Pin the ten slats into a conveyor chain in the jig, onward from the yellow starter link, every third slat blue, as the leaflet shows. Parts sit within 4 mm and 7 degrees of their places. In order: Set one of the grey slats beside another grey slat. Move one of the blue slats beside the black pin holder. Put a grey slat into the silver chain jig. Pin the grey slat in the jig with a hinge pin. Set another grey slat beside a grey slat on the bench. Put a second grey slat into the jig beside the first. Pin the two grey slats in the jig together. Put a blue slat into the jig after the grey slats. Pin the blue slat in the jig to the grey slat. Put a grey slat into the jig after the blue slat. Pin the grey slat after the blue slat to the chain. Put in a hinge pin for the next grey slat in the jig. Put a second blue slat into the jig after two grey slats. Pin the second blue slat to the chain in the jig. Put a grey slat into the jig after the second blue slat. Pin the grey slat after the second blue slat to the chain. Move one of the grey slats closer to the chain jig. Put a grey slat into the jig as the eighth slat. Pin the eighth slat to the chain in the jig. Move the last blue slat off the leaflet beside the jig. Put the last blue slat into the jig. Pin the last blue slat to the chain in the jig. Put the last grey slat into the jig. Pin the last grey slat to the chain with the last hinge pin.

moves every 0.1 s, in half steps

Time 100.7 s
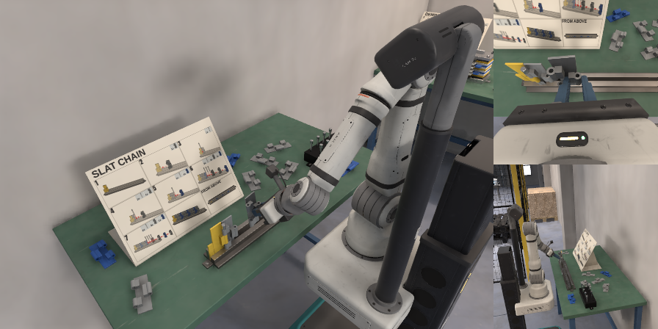C536 R503664427449566555570495571022e590564434

R479532501497508510500
R484522512499504504500
R487514509
hold
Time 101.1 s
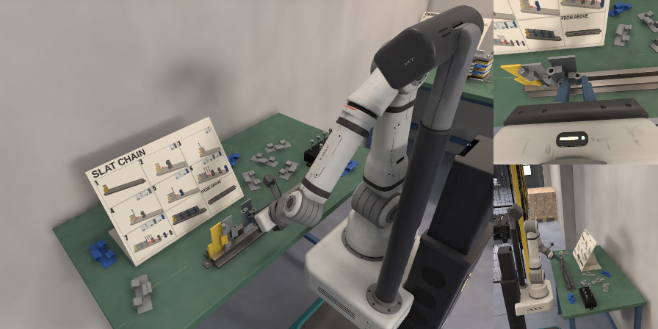C536 R499670428448564557573499568022e583564430

R498502501
R500500500
hold
hold
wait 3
